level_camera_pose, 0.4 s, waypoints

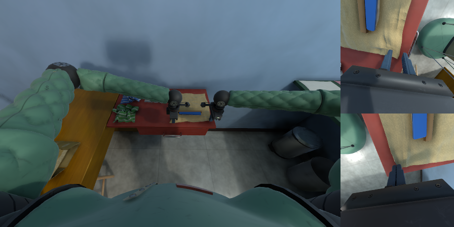R 279 642 448, 0 100 4, 1 -4 100, 0. L 20 639 445, 0 100 1, -1 1 -100, 27. Base. Head 0 52. Camera 1433, 0 79 61, 100 0 0
R570660362500600504501496600000 L505660361500600501499501400027 B500500500 E500500

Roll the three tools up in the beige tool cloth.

R569660362500600505501495600000 L506665362500600502499502400027 B500501500 E501500
